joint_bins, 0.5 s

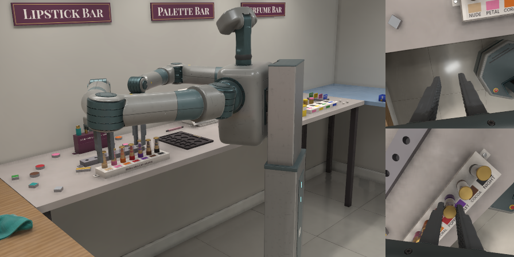R joints 92 15 -91 105 -88 85 -5, 527 35 96, -1 7 -100, -100 -8 0, 24. L joints 101 67 -95 124 -84 92 32, 482 356 136, 0 0 -100, -43 -90 0, 36. Torso joints 683. Base. Camera -384 1532 622, 38 -89 -26, -92 -39 -3

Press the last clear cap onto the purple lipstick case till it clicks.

128 125 125 127 126 130 129 0 128 128 128 128 128 128 128 71 128 128 128 128
